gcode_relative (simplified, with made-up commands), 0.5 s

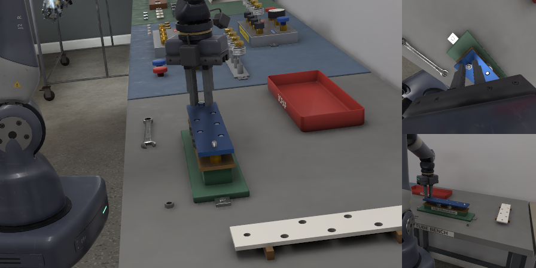R 375 170 88, 0 0 -100, 98 -20 0, 19. Base. Camera 620 -1034 454, -19 92 -34, 98 17 -9

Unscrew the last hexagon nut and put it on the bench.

G91 G1 X0.1 Y-0.4 Z-0.1 A-0.1 B-0.2 C5.6 S0.1
